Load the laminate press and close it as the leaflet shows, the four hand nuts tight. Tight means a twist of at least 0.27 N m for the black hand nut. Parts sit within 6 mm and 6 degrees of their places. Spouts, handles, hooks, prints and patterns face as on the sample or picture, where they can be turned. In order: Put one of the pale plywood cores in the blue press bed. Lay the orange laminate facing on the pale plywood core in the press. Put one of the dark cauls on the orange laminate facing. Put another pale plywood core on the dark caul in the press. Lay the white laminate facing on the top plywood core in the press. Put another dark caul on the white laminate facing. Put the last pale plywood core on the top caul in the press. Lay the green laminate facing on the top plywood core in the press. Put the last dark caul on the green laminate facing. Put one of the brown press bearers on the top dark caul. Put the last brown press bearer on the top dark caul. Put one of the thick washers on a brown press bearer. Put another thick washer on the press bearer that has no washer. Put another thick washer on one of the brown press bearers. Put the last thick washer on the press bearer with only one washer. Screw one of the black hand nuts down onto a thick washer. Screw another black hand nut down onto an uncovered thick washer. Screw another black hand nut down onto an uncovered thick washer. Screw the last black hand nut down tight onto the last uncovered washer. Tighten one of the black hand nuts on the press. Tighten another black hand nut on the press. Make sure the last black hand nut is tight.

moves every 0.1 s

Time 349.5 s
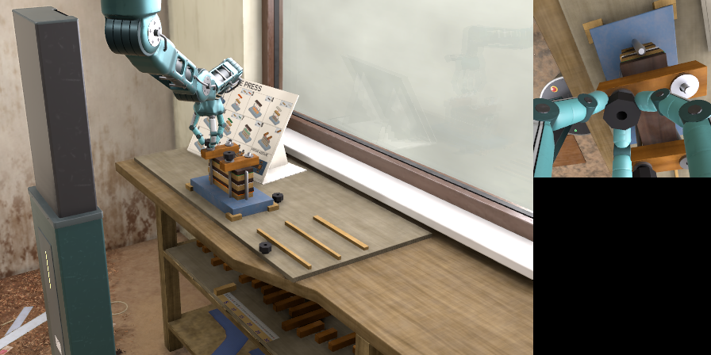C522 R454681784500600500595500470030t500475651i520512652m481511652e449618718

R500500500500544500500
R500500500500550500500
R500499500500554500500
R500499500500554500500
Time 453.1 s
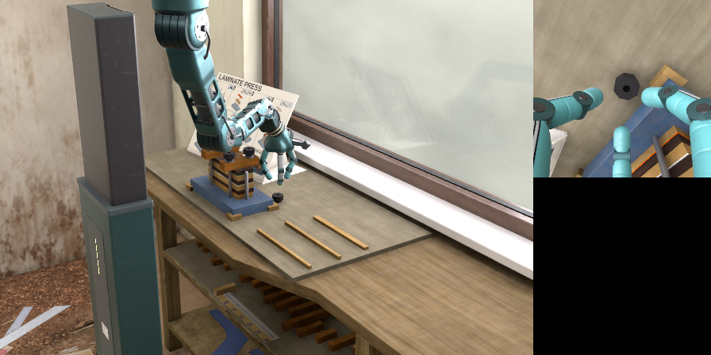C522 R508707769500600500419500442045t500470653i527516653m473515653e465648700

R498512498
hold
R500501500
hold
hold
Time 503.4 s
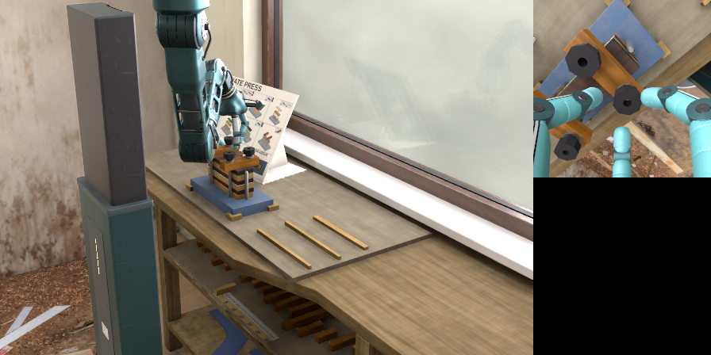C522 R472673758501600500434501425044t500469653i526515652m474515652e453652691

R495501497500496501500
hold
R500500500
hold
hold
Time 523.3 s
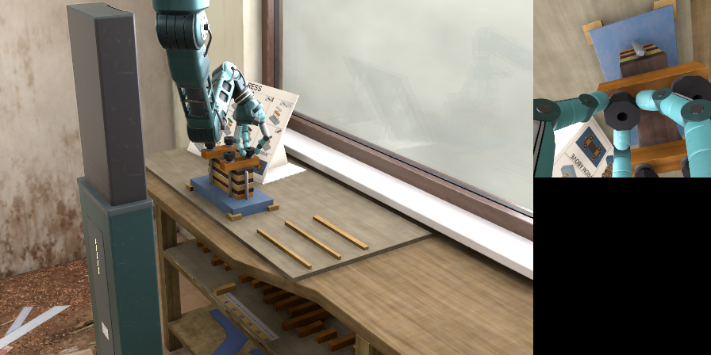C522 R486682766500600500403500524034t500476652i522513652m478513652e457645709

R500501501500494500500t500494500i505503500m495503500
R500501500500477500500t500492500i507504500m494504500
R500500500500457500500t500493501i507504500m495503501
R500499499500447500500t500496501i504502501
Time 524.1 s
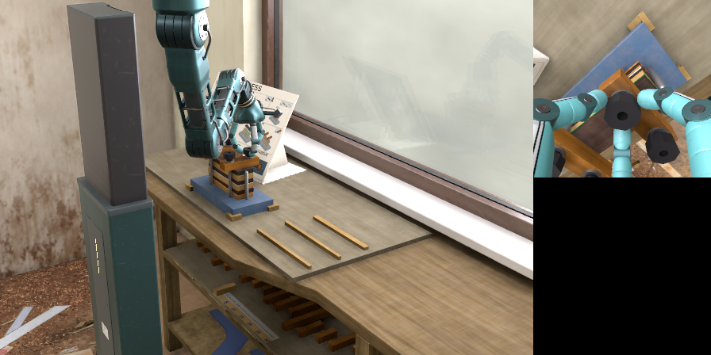C522 R486682767500600500440500420033t500476652i522512653m478513653e458651695

Rt500512495i484491492m517490492
R500500499500498500500t500523488i471483481m530483480
Rt500528485i466481476m535480475
R501499499t500528484i464479473m537479472
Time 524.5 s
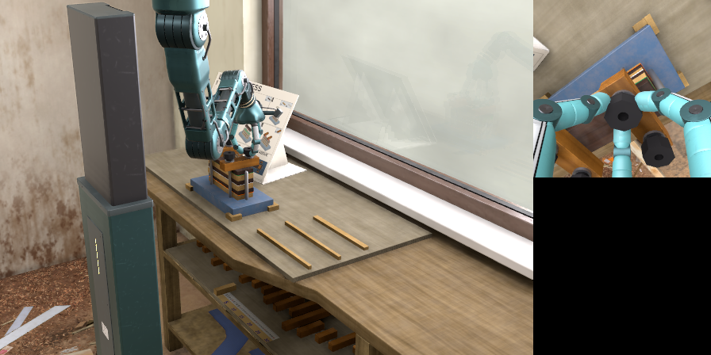C522 R486682767500600500444500417028t500478651i520512651m480511651e458651694

R501499499500503500500
R501499499500517500500
R501499499500533500500
R500499499500541500500m536480473
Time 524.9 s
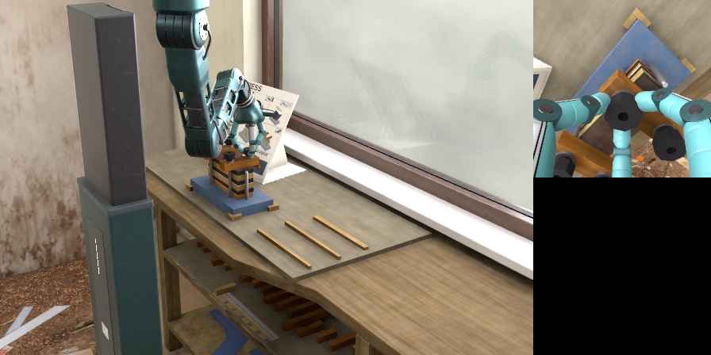C522 R486682767500600500421500439028t500479651i520512651m480511651e457651696

R500499499500539500500t500524487i467481477m533481477
R500499499500525500500t500522489i470483481m530483481
Rt500525487i467481477m533482477
Rt500527484i464479473m536480473
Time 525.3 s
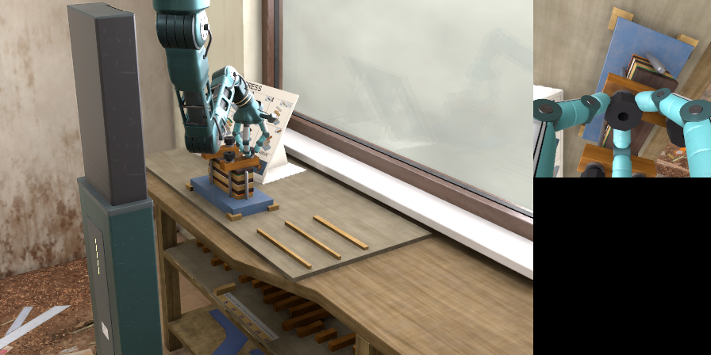C522 R486682767500600501407500464028t500478651i520512651m480511651e457649700

hold
R500499499499503500500m536480473
R500499499499514500500m536480473
R500499499500525500500
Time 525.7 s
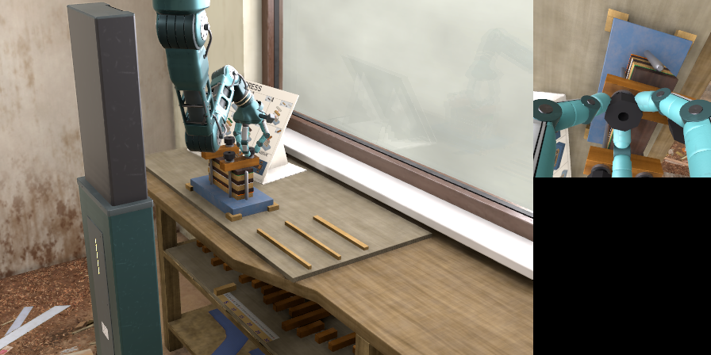C522 R486682767500600500403500476028t500479650i520512651m481511651e457648701

R500499499500530500500
R500499499500529500500
R500499499500519500500
R500499499500508500500
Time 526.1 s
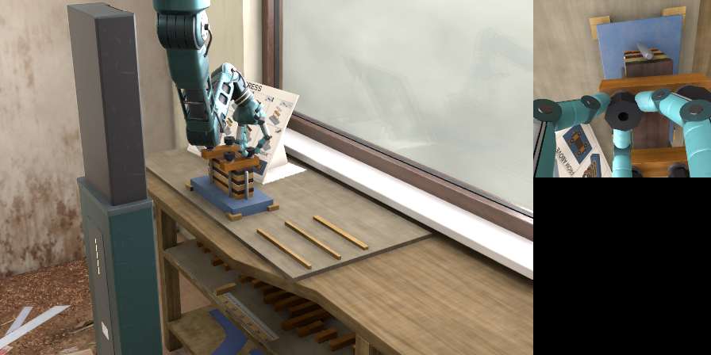C522 R486682767500600500400500509028t500479650i520512651m481511651e457646706

Rm536481473
Rm536481473
Rt500521489i471484481m529485481
R500499499500502500500t500507497i489494495m511494495
Rt500499500i500500501m500500501
Rt500499500i501500500m499500500
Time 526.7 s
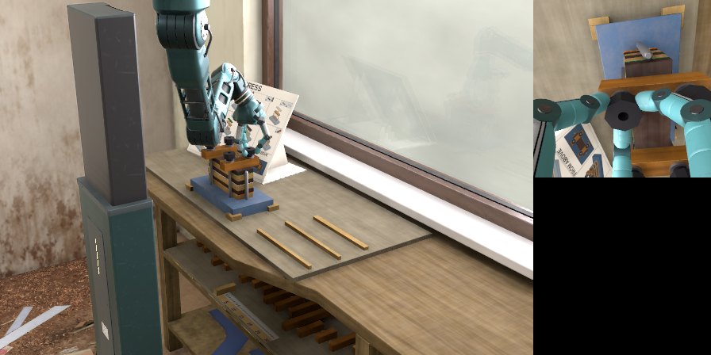C522 R486682767500600500401500510030t500477651i521512651m480512652e457646707

R500500499500500500500t500499500i501501500m499501500
R500500500500498500500t500498499i501501499m499501499
R500500500500494500500t500494500i505503500m495503500
R500500500500479500500t500491501i507504500m493504500
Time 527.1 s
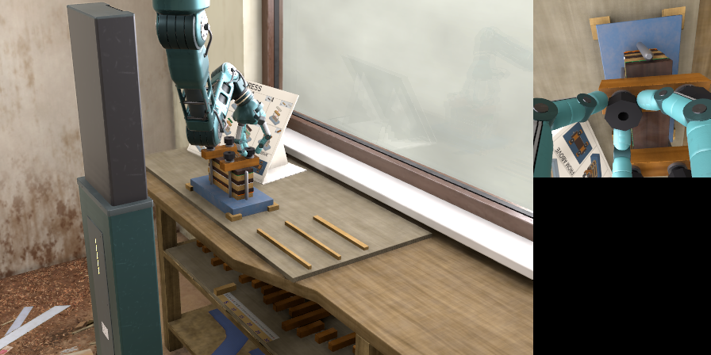C522 R486682767500600500400500506036t500474651i523513651m477513652e457646706

R500500499500463500500t500493502i505503501
R500500499500454500500m497502500
R500500499500452500500t500501501i499499501m502499501
R500500500501453500500t500508500i493496500m508495500
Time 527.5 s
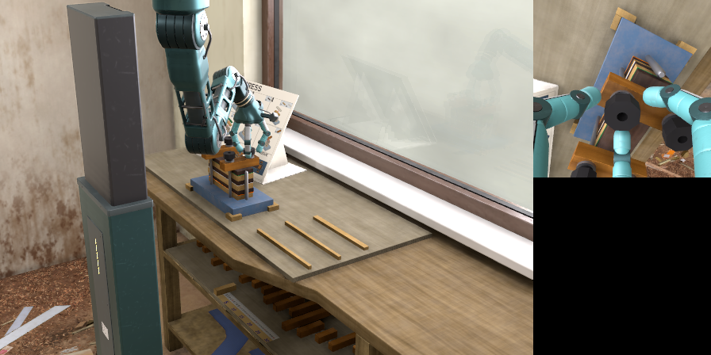C522 R486682766500600499415499448048t500467652i528516652m472516652e457650698

R500500500501456500500t500512500i490494500m510494500
R501499500501472500500t500503499i496498499m504498499
Rt500513495i484491493m516491493
Rt500522489i473484483m528484482
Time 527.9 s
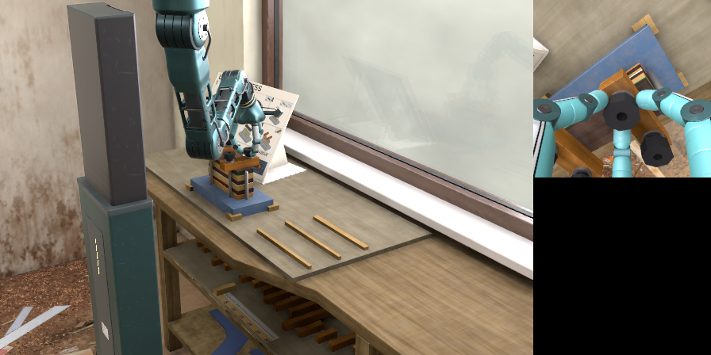C522 R486682766500600500444500417032t500476652i521512652m478512652e458651694

R500500500500500500500t500526486i468481478m533481477
R500499500500503500500t500526486i468482478m533481477
R500499500500517500500t500526485i468482477m533481476
R500499501500532500500
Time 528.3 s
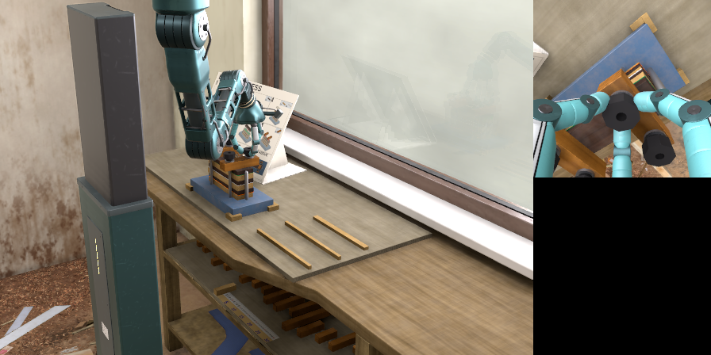C522 R486682766500600500436500423028t500478651i519511651m480512651e458651695

R500499501500540500500t500528483i466480474m535480473
R501499500500540500500
R501499501500526500500
R501499501499511500500
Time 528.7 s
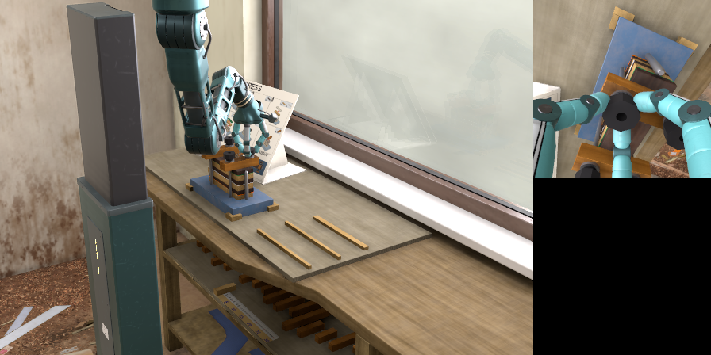C522 R485682766500600500408500461028t500477651i519511651m480511651e457649699

R501499500500504500500
hold
hold
R501499500500519500500
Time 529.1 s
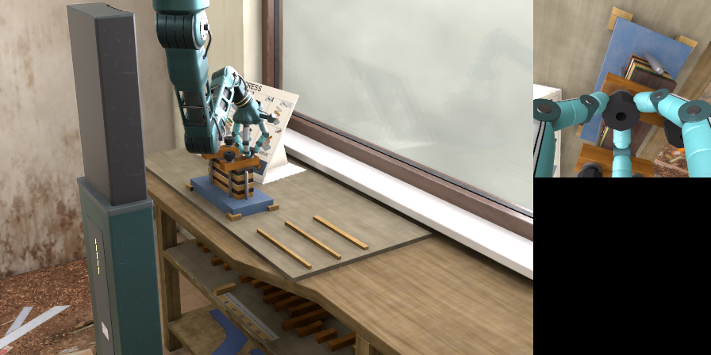C522 R485682766500600500407500463028t500477651i519511651m480511651e457649700

R502499500500536500500
R502499500499544500500
R500499498499542501500t500526485m533480475
R498499498500528500500
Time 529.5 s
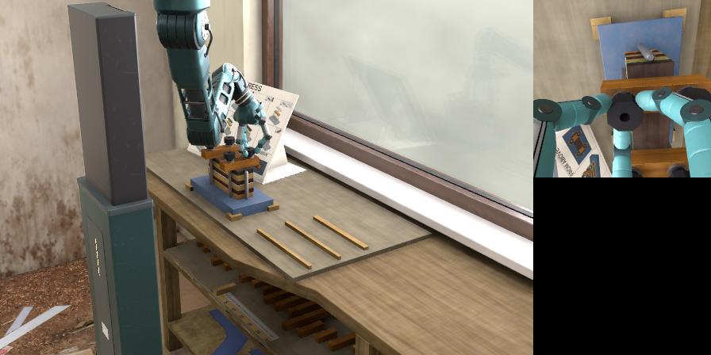C522 R486682766500600500401500513028t500480650i520512651m480512651e457646707

R499499501500513499500
hold
R500500503500504501500t500525486m537479473
hold
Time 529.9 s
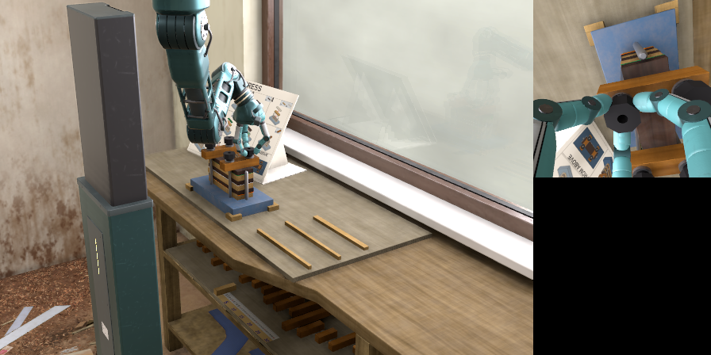C522 R486682766500600500402500522028t500480650i519511651m478513651e457645708

hold
R500500501500500500500
hold
Ri466481473
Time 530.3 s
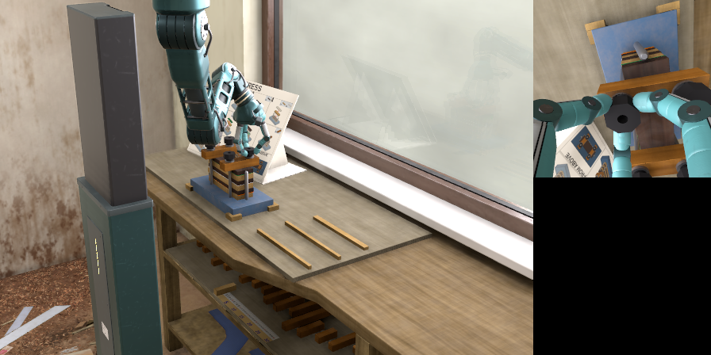C522 R486682766500600500402500519028t500480650i519511651m478513651e457645708

Ri466482473
R500500500500500500500i465482473
Ri465482473m538479473
Rt500524487i465482473m538479473
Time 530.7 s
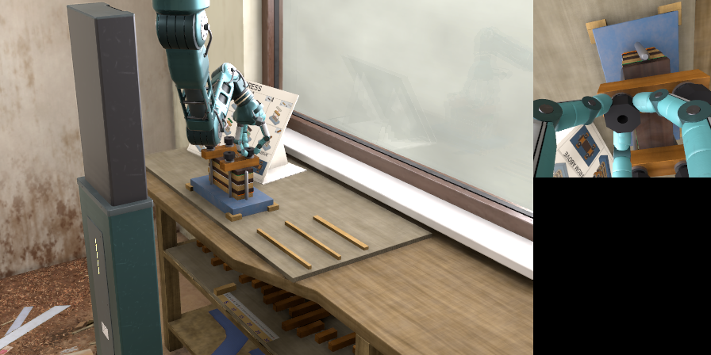C522 R486682766500600501401500517028t500480650i518511651m478513651e457646707

Ri465482473m538479473
R500500500500500500500i465483473m538479473
Ri465483473m538479473
Ri465483473m538479473
Ri465483473m538479473
Ri465483473m538479473
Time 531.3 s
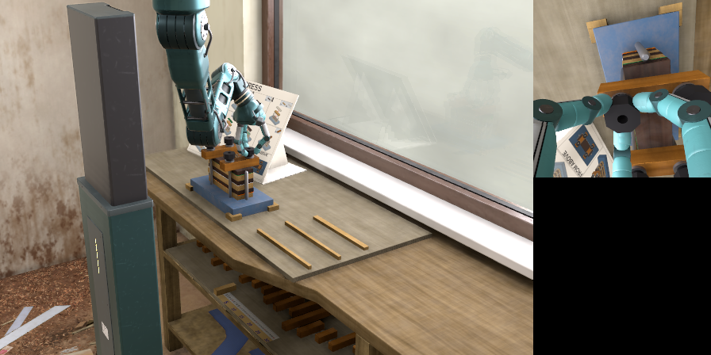C522 R486682766500600501401500515028t500480650i518511651m478513651e457646707

R500500501499504500500t500514494i478490488m523487488
R500499502499508500500t500501499i498499499m503499499
R500499502499509500500t500499500i501500500m499500500
Rt500499500i501501500
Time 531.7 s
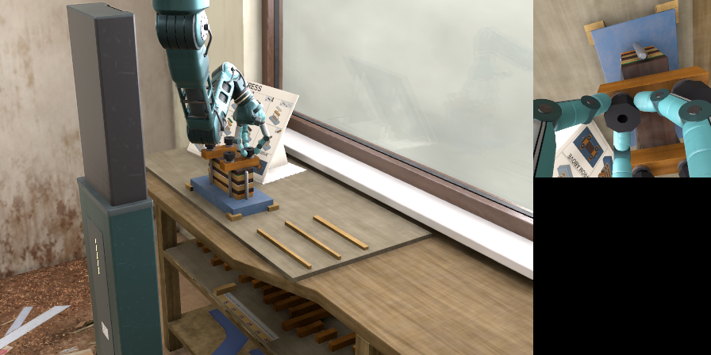C522 R486682766500600500403500522032t500478650i520512652m477514652e457645708

R500500502500503500500t500498500i501500500m499500500
Rt500498500i500500499m499501500
Rt500492500i505503499m495503500
Rt500491502i507504500
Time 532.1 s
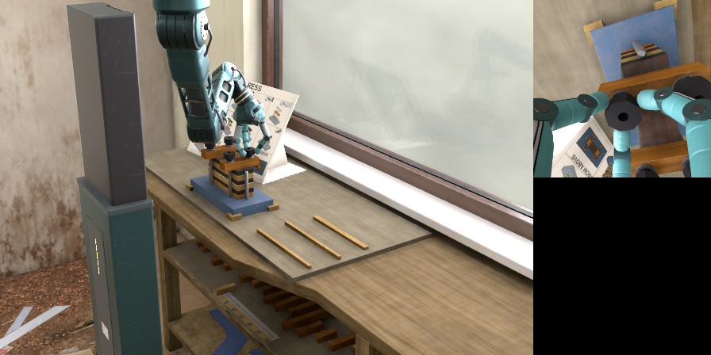C522 R486682766500600500403500525037t500475650i523513652m475514652e457645709

Ri507504501
R500500500i504502501m498501501
hold
Rt500499500
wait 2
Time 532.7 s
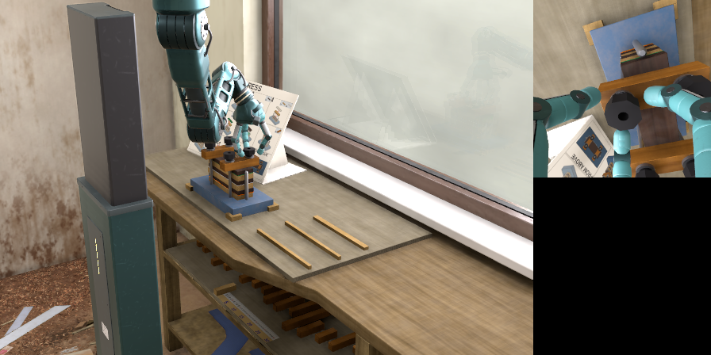C522 R486682767500600500403500525050t500467652i529517652m471517653e457645709

R500497500500496500500
R500492500500489500500
R500486500500487500500
R500480499500492500500
